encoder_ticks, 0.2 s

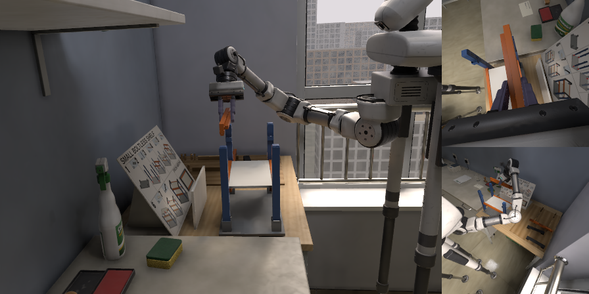R joints 49 90 -53 93 -62 101 -35, 718 51 333, -3 57 -82, 100 2 -1, 24. Torso joints 674. Base. Camera 596 1189 579, 12 -95 -28, -99 -11 -5
2609,3077,1447,3108,1348,3193,1647,24,674,0,0,2048

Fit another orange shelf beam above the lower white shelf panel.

2612,3058,1433,3123,1337,3187,1640,14,674,0,0,2048
